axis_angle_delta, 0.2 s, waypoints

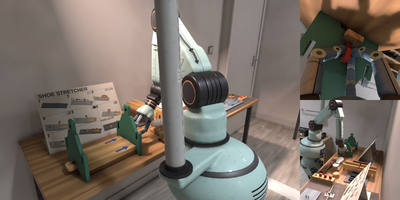R 327 45 74, 0 70 -72, -100 1 1, 11, tips 0 -18 146, 7 8 144, -8 8 144. Base. Camera -367 546 510, 72 -63 -30, -66 -75 -1

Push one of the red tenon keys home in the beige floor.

position: 0.0 0.4 -0.2; rotation: 0.97 -0.22 0.03 0.7; gripper: 1.0; thumb: 0.0 0.1 0.0; index: -0.1 -0.1 -0.1; middle: 0.1 -0.1 0.0
base: 0.0 0.0 0.0
